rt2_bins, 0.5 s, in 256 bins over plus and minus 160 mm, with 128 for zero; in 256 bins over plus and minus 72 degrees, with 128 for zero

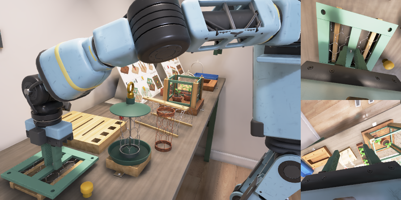R 330 -290 1121, 0 -1 -100, -1 100 -1, 66. L 456 605 873, 0 0 -100, -98 -20 0, 21. Base. Camera -22 870 1225, 52 -79 -32, -83 -56 4

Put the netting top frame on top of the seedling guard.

0 128 128 128 128 128 128 102 129 128 181 128 128 128 255 128 128 128
